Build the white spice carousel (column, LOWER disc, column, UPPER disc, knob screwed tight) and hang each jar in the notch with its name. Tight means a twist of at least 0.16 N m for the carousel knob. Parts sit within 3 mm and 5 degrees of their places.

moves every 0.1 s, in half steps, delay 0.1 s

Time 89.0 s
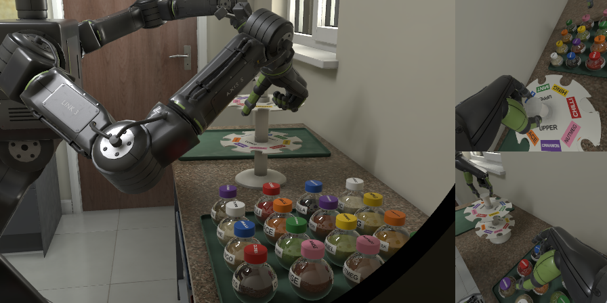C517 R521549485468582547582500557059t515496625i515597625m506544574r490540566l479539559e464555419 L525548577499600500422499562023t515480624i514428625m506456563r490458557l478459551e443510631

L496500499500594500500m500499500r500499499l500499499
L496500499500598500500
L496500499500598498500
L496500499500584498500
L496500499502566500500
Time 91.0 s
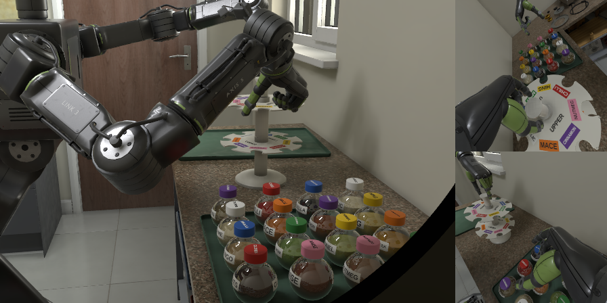C517 R521549485468582547582500557059t515496625i515597625m506544574r490540566l479539559e464555419 L525547576499600501450499586041t515491624i515416626m506456568r490458560l478460554e446512629

L498496500498410498500t500499500m500501505r500501504l500500503
L498498498498412498500r500502503l500500503
L498498498498412500500r500500502e492448487
L498496500498412500500m500500501l500500502
L498496500500408500500r500500501
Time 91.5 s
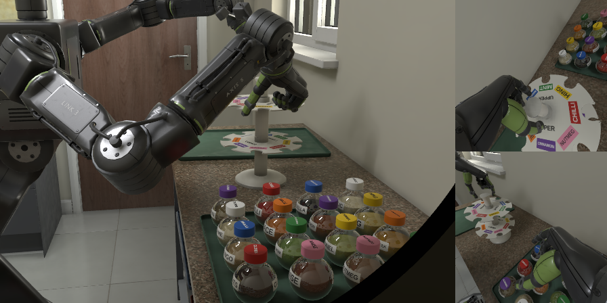C517 R521549484468582547582500557059t515496625i515597625m506544574r490540566l479539559e464555419 L525547577500600499401500511040t515491624i515415626m506457574r490460565l478461559e441499629

L498498500500400502500e530456440
L498498500498396500500
L498498500500394500500e543472415
L496498503500394502500
L496496501500394502500
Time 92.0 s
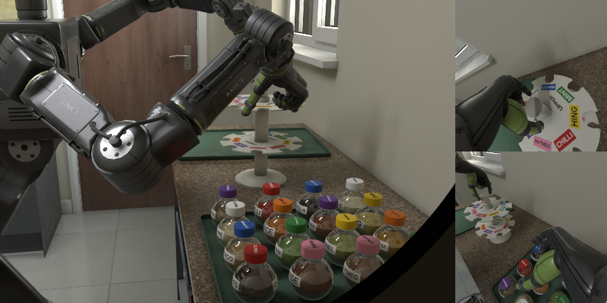C517 R521549484468582547582500557059t515496625i515597625m506544574r490540566l479539559e464555419 L525547577500600499427500431040t515491624i515415626m506456574r490460566l478461560e450490610

L494498501500394502500e549510404
L494500501498396502500e543514401
L494500501498412500500
L494500501500436500500
L494500501500464500500
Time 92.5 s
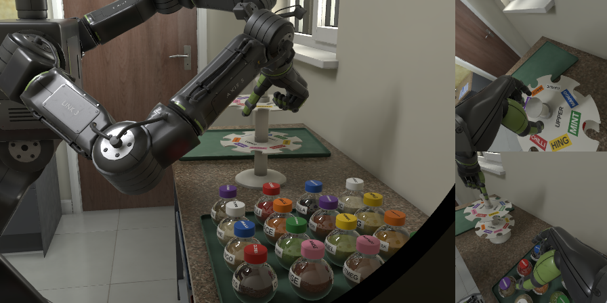C517 R521549484468582547582500557059t515496625i515597625m506544574r490540566l479539559e464555419 L525547577500600499509499400040t515491624i515415626m506456574r490460566l478461560e460495589

hold
L496498503500498500500
hold
hold
Lt500495500i500504500
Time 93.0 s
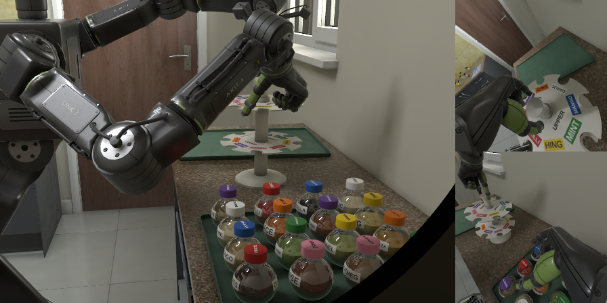C517 R521549484468582547582500557059t515496625i515597625m506544574r490540566l479539559e464555419 L525547577500600500520500402040t515491624i515415626m506456574r490460566l478461560e461496588

L498500500500502500500t500488500i500511500
L498498502500504500500i500511500
L498498502500508500500t500490500i500512500
L496498503500520500500t500499500i500503500
L496500503500538500500t501493499i502510498m500500499r500500499l501500499
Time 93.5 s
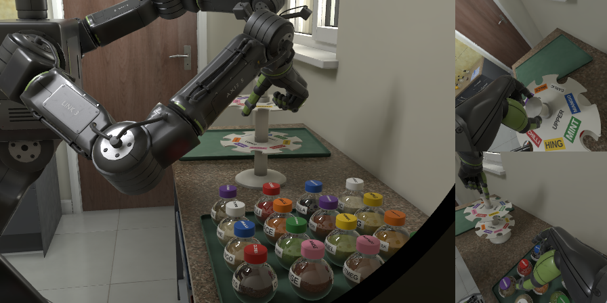C517 R521549484468582547582500557059t515496625i515597625m506544574r490540566l479539559e464555419 L525548577499600500508500400025t515481625i514426626m506456574r490460566l478461560e460495589

L498500502500566500500t501481495i503521494m500500497r500500497l501500497e474472549
L500500502498590498500t502473492i504528491
L498500500498602498500m500500497r500500497l501500497
L498498500500604500500t502471492i504529491m500500497r500500497e457492585
L500498500500604500500t502472492i505529491m500500497r500500497l500500498
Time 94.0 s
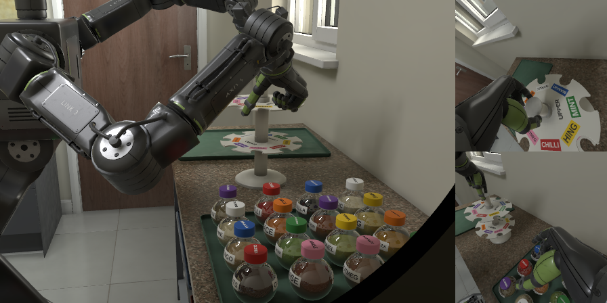C517 R521549484468582547582500557059t515496625i515597625m506544574r490540566l479539559e464555419 L525548577499600499435499424023t516480624i514428625m507456570r490460562l479461556e450489609

L500498500500604498500m500500497r500500497l500500498
L498498498500604498500e459530579
L498500498500602498500m500500497r500499497l500499498
L500498498500596498500
L500498500500590498500m500500497l500499498
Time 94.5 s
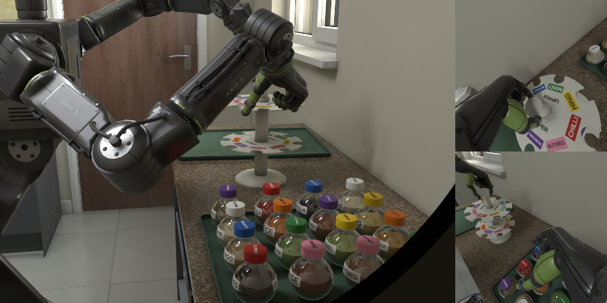C517 R521549485468582547582500557059t515496625i515597625m506544574r490540566l479539559e464555419 L525548577499600499402499517023t514480624i517428625m507456565r491459557l479460552e441498628

L500498498500588498500m500499498r499499499
L500500498502588498500e520568509
L498500500502588498500
L498500500500590500500i502528491m500499499r500498499l500499499
L498500500500594500500
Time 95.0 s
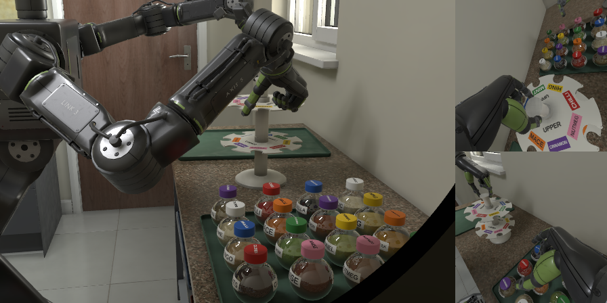C517 R521549485468582547582500557059t515496625i515597625m506544574r490540566l479539559e464555419 L525548577499600499440500580024t516480624i516428625m507455563r490458556l478459551e446513629

L498500500500596500500
L496500501502596500500
L496500499502584498500
L496500501500566500500
L496500501500540500500
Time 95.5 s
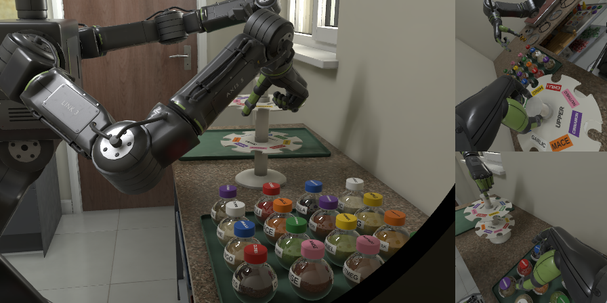C517 R521549484468582547582500557059t515496625i515597625m506544574r490540566l479539559e464555419 L526548576500600498518502598024t517480624i514428625m507455562r490457556l478458551e461515608

L496500501502516500500
hold
hold
Lt498472492
L496500501t498476494i504525493
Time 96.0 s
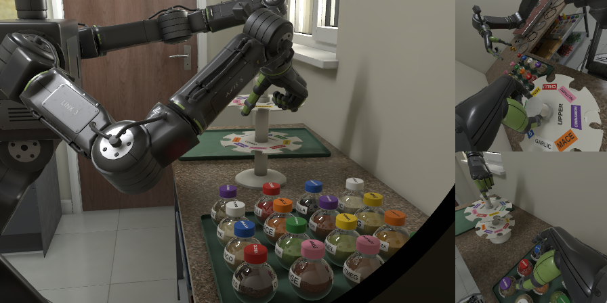C517 R521549484468582547582500557059t515496625i515597625m506544574r490540566l479539559e464555419 L525548576500600499522501598024t517480624i514428625m507455562r490457556l478458551e462515604

L496498501t499490498i502511498
L496496501t500501500i500499500
L496496501502486500500t501503500i500497500
L496496503502466500500t500504500i500496500e479500553
L496498503500442500500t499510500i500488500m500501504r500502503l500501503
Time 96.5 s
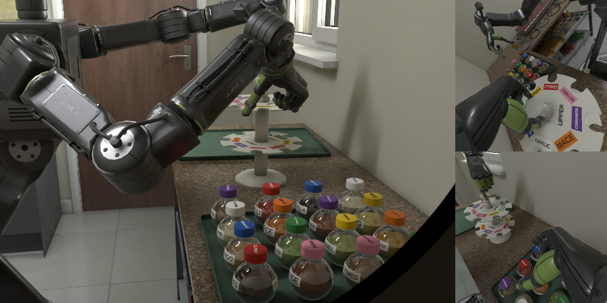C517 R521549484467582547582500557059t515496625i515597625m506544574r490540566l479539559e464555419 L526547576500600500510500599029t518484624i514425625m507455562r490457556l478458551e460515610

L494498503500422500500t498509500i500490500m500502507r500503504
L494498503500412500500t498505500m500502507r500502506l501502506e445492579
L496496503498408500500i501499500m500500506l500501504
L496498501498408498500m500500505l500500503
L498498498498410498500r500500502l500500502
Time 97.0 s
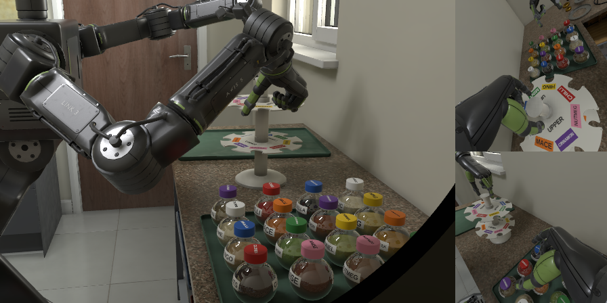C517 R521549484468582547582500557059t515496625i515597625m506544574r490540566l479539559e464555419 L525548577499600500435500576041t515491624i515415626m507456572r490460563l478460557e445512630

L498496498498412500500r500500502e472456513
L498496500498412500500r500500502
L498496500500410500500r500500502l501500501
L498498498500406502500
L498498500498404500500e524458453
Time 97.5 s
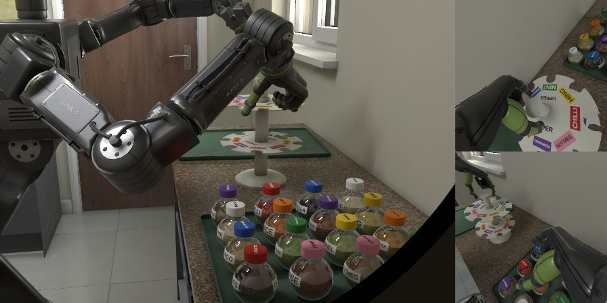C517 R521549484468582547582500557059t515496625i515597625m506544574r490540566l479539559e464555419 L525548577499600500400499501040t515491624i515415626m507457574r490460565l479460559e442500628

L498498500498406500500
L496498501500416500500
L496498501500432500500e530480444
L496498501500454500500
hold
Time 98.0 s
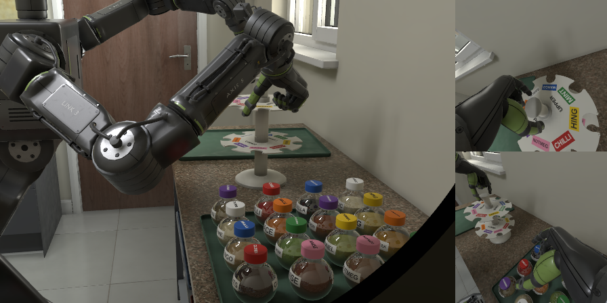C517 R521549484467582547582500557059t515496625i515597625m506544574r490540566l479539559e464555419 L525548577500600499422500437040t515491624i515415626m507457574r490460566l479460559e449493615

hold
hold
L498498502
Lt500494500i500505500
L496498503t500488500i500511500
